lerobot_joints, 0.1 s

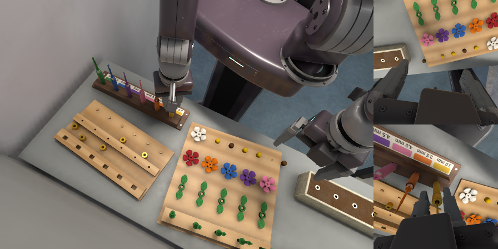R joints -40 13 59 101 1 8 165, 264 -19 116, -1 0 -100, -81 59 0, 27. L joints 40 5 15 148 -2 12 -38, 208 313 246, 0 1 -100, 0 -100 -1, 94. Torso joints 808. Base. Camera 499 199 663, -36 -23 -91, -70 71 10
{"right_j1.pos": -39.7, "right_j2.pos": 12.5, "right_j3.pos": 58.8, "right_j4.pos": 101.1, "right_j5.pos": 0.6, "right_j6.pos": 7.9, "right_j7.pos": 165.3, "right_grip.pos": 29, "left_j1.pos": 39.6, "left_j2.pos": 4.7, "left_j3.pos": 14.9, "left_j4.pos": 147.8, "left_j5.pos": -1.6, "left_j6.pos": 12.4, "left_j7.pos": -38.0, "left_grip.pos": 100, "t1.pos": 807.5, "forward.pos": 0.0, "left.pos": 0.0, "turn_left.pos": 0.0}

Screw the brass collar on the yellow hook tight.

{"right_j1.pos": -40.1, "right_j2.pos": 13.0, "right_j3.pos": 58.3, "right_j4.pos": 100.5, "right_j5.pos": -0.2, "right_j6.pos": 8.5, "right_j7.pos": 153.9, "right_grip.pos": 25, "left_j1.pos": 39.6, "left_j2.pos": 4.8, "left_j3.pos": 14.9, "left_j4.pos": 147.8, "left_j5.pos": -1.6, "left_j6.pos": 12.4, "left_j7.pos": -38.0, "left_grip.pos": 100, "t1.pos": 807.6, "forward.pos": 0.1, "left.pos": 0.0, "turn_left.pos": 0.0}
